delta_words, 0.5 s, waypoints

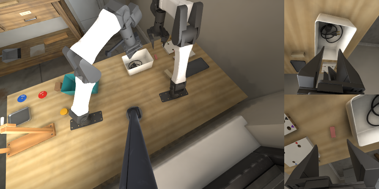R 117 504 564, 1 100 -4, -97 0 -25, 75. L -86 462 443, 17 96 20, -43 -11 89, 36. Camera 619, 0 93 36, 100 0 0

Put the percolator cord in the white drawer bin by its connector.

done
